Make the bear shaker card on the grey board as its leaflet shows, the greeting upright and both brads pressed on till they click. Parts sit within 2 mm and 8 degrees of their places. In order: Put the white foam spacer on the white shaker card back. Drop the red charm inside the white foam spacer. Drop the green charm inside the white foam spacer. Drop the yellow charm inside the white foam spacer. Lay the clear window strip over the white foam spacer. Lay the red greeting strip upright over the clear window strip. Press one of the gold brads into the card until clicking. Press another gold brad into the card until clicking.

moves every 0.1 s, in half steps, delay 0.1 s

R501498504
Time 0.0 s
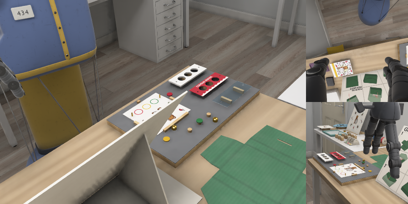C536 R407585379500600500586500550152t500408677i515590678m485590678e300492395

hold
hold
R500496502
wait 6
B500504500
B500515500
B500529500
B500541500
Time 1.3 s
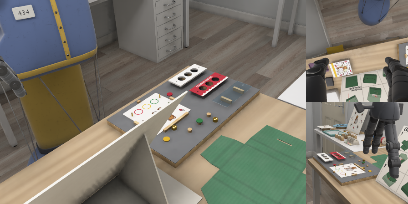C536 R410585380500600501587500550152t500408677i515590678m485590678e306492398

B500550500
B500557499
B500559499
B500557500
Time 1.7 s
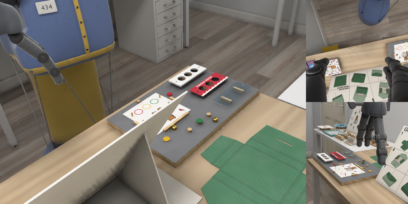C536 R431584392499600500587500550152t500408677i515590678m485590678e327492410

B500552500
B500543500
B500530501
B500516501
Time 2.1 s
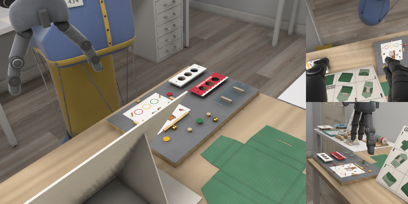C536 R449584403499600500587500550152t500408677i515590678m485590678e342492420

hold
hold
hold
hold
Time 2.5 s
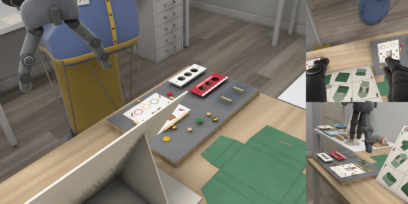C536 R450585403500600501587500550152t500408677i515590678m485590678e343492420

hold
hold
hold
hold
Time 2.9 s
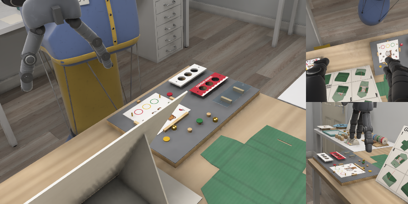C536 R451584404500600500586500550152t500408677i515590678m485590678e344492420

hold
Rt500501500i500499500m500499500
R505498505t500509500i500491500m500491500e502496502
R514500510500498500500t500512500i500488500m500488500e510484508
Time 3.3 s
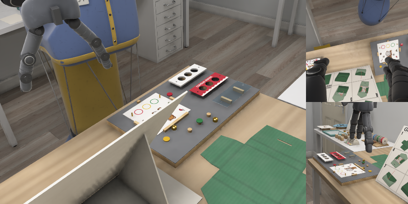C536 R450585404500600500587500550152t500409677i515589678m485589678e344491420

R534502519500494500500t500511499i500489499m500489499e529464515
R554504529500492500500t500508499i500490499m500490499e549446524
R576506540498490500500t500507500i500489500m500489500e572436528
R591510547498486498500t500506500i500488500m500488500e582454516
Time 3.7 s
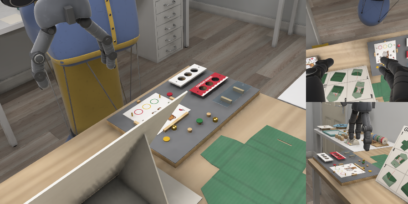C536 R459586408499600501584501554127t500424676i515573678m485573678e356480426

R600512550500484498500t500506500i500488500m500488500e587480499
R600514552502486498500t500507500i500488500m500488500e589496489
R602514551500486498500t500508500i500488500m500488500e590500491
R603512553500484498500t500509500i500488500m500488500e592502492
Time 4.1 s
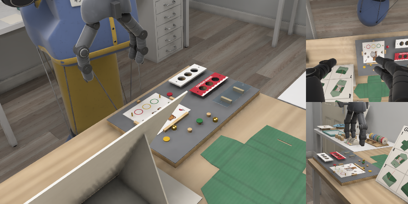C536 R480589419499600500578501563104t500432677i515558678m485558678e377475426

R603512553500484498500t500509500i500488497m500488497e593504496
R596512550500486498500t500509500i500488491m500488491e587518489
R582510543502488498500t500509500i500487485m500487485
R562508532502490498500t500509500i500495493m500495493
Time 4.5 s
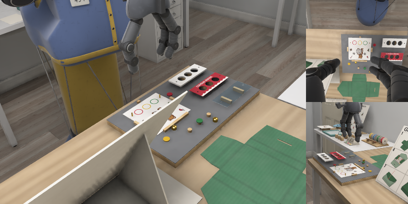C536 R502593430499600500570501571076t500443677i515542672m485542672e398477426

R538502522t500511495i500496493m500496493
R518500513500498498500t500512490i500498495m500498495
Rt500512485
R503498504t500509492i500498498m500498498
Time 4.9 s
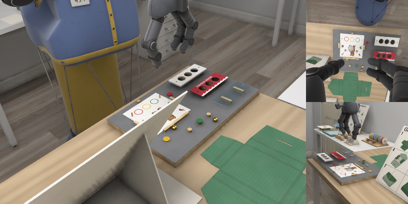C536 R509593433499600500568500574054t500458669i515535662m485535662e402478426

Rt500507501i500495498m500495498
Rt500499501i500500499m500500499
Rt500500495i500501500m500501500
Rt500498495i500503501m500503501
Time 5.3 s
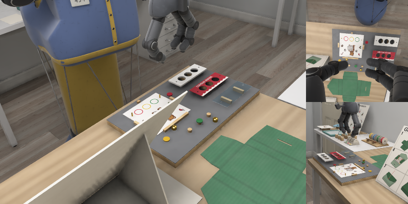C536 R509594433500600500568500574046t500464665i515533660m485533660e402478426

Rt500499497
Rt500500498
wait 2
R501496504
R501494506
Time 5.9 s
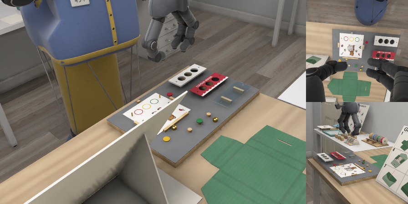C536 R509594433500600500568500574048t500464659i515535661m485535661e402478426

hold
hold
hold
R503502506500496500500
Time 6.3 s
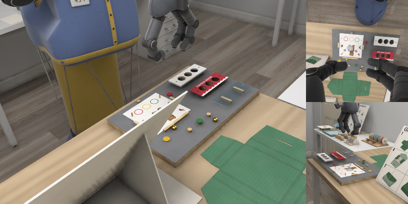C536 R509593434500600500568500574048t500464659i515535661m485535661e402478426

R506508513500488500500
R512524532500468500500
R517540552500448500500e533504502
R524554569498432500500e548504506
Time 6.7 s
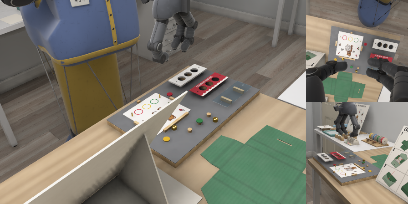C536 R512600442499600500543500590048t500464659i515535661m485535661e407478427

R530564582500418498500e558510506
R529572588502412500500e566514507
R529572586500410500500e571516510
R529570586500410498500e573518514
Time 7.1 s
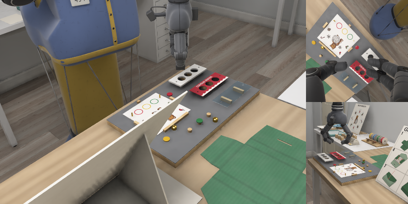C536 R517614458499600500486500599048t500464659i515535661m485535661e422480430

R529568586502412500500e576520517
R525560575502424500500e568518517
R520550559502440498500e555518513
R512534536502464498500
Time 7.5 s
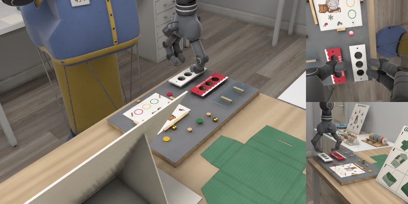C536 R523628474499600500434499575048t500464659i515535661m485535661e438483435

R505522519502482498500
R501510508
R501502504500498500500
hold
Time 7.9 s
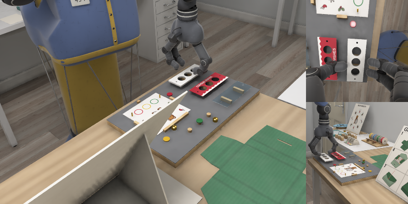C536 R523631476499600501428499569048t500464659i515535661m485535661e440484435

hold
hold
hold
R502498500
R504500499496500503500
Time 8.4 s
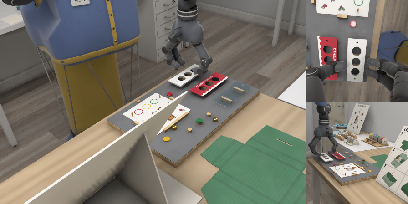C536 R523631476499600500428499569048t500464659i515535661m485535661e440484435

R504504499
R502508502
R500510502
R498510502
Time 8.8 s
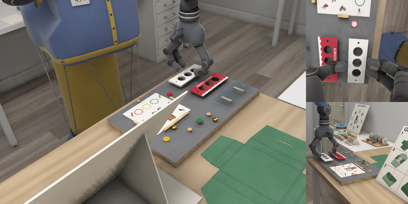C536 R524633475498600499428499569048t500464659i515535661m485535661e442485436

R500508502
R501506504
R501504504
R500502502
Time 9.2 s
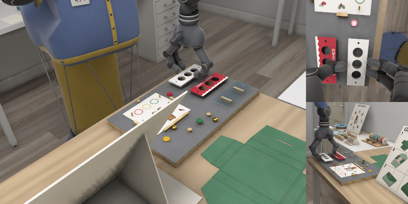C536 R524635476498600499428499569048t500464659i515535661m485535661e443486436

R500500502
Rt500504500i500495500m500495500
hold
hold
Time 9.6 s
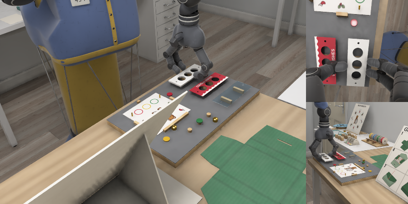C536 R524635475498600499428499569043t500466659i515532661m485532661e443486435

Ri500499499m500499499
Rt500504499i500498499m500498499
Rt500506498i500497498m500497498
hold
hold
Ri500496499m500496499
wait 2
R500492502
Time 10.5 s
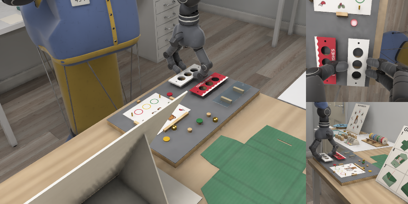C536 R524635475498600499428499569043t500467659i515532660m485532660e443486435

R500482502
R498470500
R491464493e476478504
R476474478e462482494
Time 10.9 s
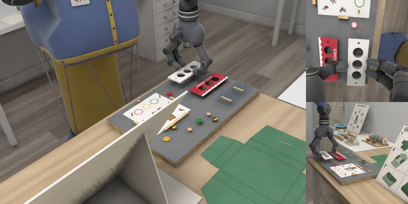C536 R523629475498600499428499569040t500469659i515531660m485531660e440483436

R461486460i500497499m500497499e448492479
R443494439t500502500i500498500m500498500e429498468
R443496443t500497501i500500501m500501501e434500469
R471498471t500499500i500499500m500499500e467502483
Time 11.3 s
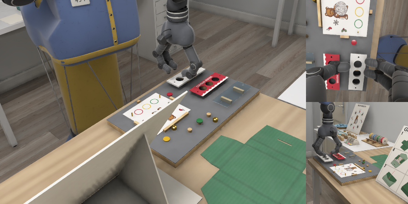C536 R512628463499600500428499569034t500472658i515528660m485528660e426481431

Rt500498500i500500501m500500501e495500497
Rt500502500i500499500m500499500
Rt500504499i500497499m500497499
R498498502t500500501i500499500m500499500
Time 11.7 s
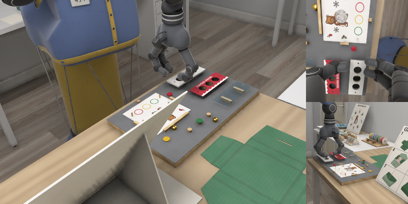C536 R512628462498600499428499569033t500472658i515527660m485527660e426481431

R500498502t500500501i500499500m500499500
Rt500498500i500501500m500501500
R501496504t500496500i500504500m500504500
Rt500493501i500507501m500507501
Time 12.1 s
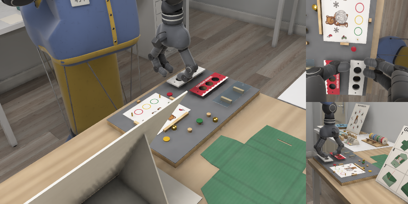C536 R511628462498600499428499569035t500471658i515528660m485528660e426481431

R500496502t500493501i500507501m500507501
hold
hold
hold
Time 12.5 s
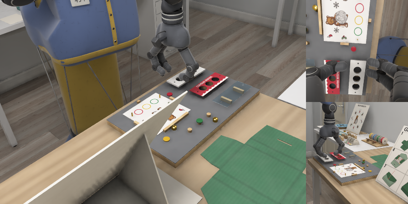C536 R511627462498600499428499569048t500464659i515534661m485534661e426481431

R510498512
R521502525
R538510544502502498500
R550514556502504498500e557520511
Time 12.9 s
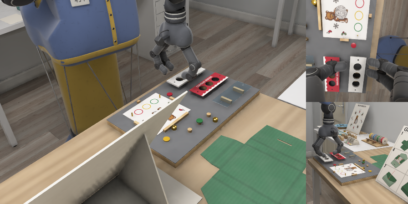C536 R516629467499600500428499569048t500464659i515534661m485534661e431482432

R543514547e551516514
R526512532500502500500e534514506
R511506514e512510498
R503500506e501504496
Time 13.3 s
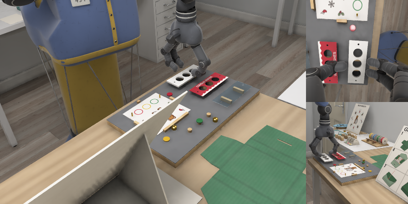C536 R522631474499600500429499571048t500464659i515534661m485534661e439485435

Re497504494
hold
hold
R500498502
hold
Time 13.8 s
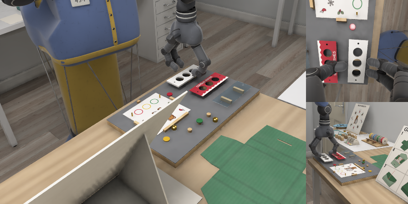C536 R522631474499600500429499571048t500464659i515534661m485534661e439485434

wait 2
R500500502
R501502504498500500500
R501506504
R501508504
R500510502
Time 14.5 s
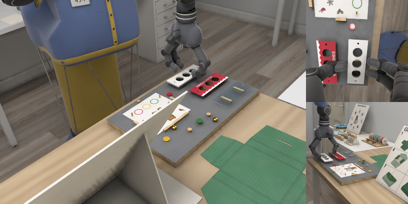C536 R522633475499600500429500571048t500464659i515534661m485534661e440486434

R500508502
R500506502
R500504502
R500502502
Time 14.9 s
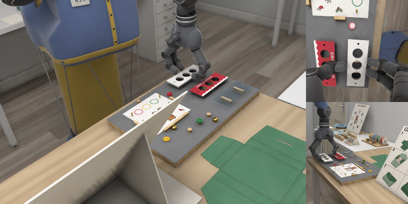C536 R522635474499600500429500571048t500464659i515534661m485534661e441487434

hold
Rt500505499i500496499m500495499
hold
Rt500504500i500495500m500495500
Ri500499500m500499500
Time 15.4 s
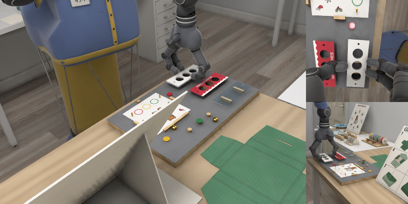C536 R522635474499600500429500571043t500466659i515532660m485532660e441487434

Rt500505498i500498499m500498499
Rt500506498i500497499
Rm500497499
Ri500497499
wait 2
R501492504
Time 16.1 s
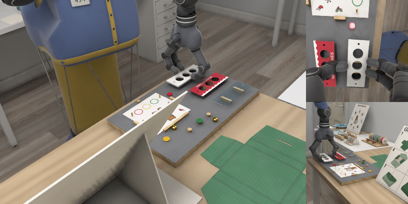C536 R522635474499600500429499571043t500467659i515532660m485532660e441487434

R500484502
R498472498e489482508
R491464493
R476472478
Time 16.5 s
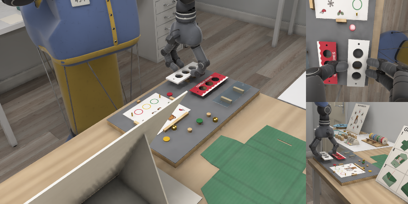C536 R521630474499600499429500571043t500467659i515533660m485532660e438483435

R460488458
R443496439500498502500e434498471
R431498427e420496469
R423496420500498500500e409498467
